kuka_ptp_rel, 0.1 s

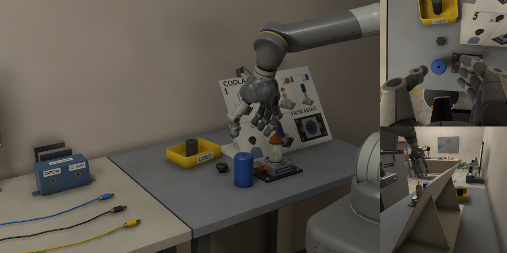R joints 90 46 108 125 -82 76 120, 519 -74 180, 34 -6 -94, -16 -99 0, 74, tips 0 -50 176, 30 48 178, 0 48 178, -30 48 178. Torso joints 717. Camera -318 885 607, 72 -62 -31, -66 -75 -3

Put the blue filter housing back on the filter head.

PTP_REL {A1 -0.46, A2 -0.05, A3 -0.98, A4 1.23, A5 -1.15, A6 -1.61, A7 2.09}
GRIP(74.5)
